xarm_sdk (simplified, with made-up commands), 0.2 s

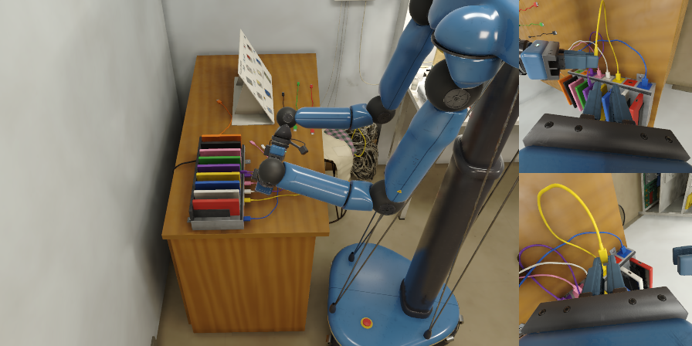R 506 -19 863, 17 57 -80, 1 82 58, 11. L 513 76 934, 20 -58 -79, 18 81 -56, 18. Base. Camera 342 1067 1915, 13 -72 -68, -99 -17 -1
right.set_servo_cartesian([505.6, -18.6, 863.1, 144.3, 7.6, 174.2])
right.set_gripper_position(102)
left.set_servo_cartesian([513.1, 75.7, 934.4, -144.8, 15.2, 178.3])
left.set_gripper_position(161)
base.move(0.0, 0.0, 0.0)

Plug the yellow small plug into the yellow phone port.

right.set_servo_cartesian([518.3, -35.0, 871.1, 139.2, 5.4, 166.4])
right.set_gripper_position(0)
left.set_servo_cartesian([506.1, 41.1, 923.7, -139.1, 14.7, 177.2])
